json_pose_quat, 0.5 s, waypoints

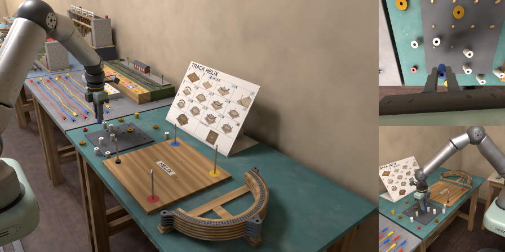R 484 341 97, 0 0 -100, 9 -100 0, 16. Base. Camera 37 -886 691, 53 72 -45, 81 -59 3
{"arm": {"position": [0.484, 0.341, 0.097], "rotation": [0.000, 0.999, 0.043, -0.001], "gripper": 0.016}, "base": [0.000, 0.000, 0.000]}

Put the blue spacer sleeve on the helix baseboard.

{"arm": {"position": [0.612, 0.199, 0.142], "rotation": [0.001, 0.999, 0.043, 0.000], "gripper": 0.000}}
